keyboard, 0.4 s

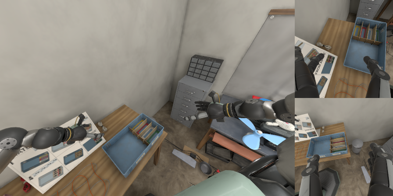R 257 408 373, -59 62 51, 70 8 71, 126, tips 0 -75 145, 23 74 147, 0 74 147, -23 74 147. L -320 525 330, 26 75 61, 89 6 -46, 105, tips 0 62 145, 23 -103 129, 0 -60 147, -23 -100 131. Base. Camera 815, 0 64 77, 100 0 0

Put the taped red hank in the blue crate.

R> d1 w1 L> a76 r58 s26 i6 q6 l6 x25 thumb 0 -6 0 middle 0 13 0
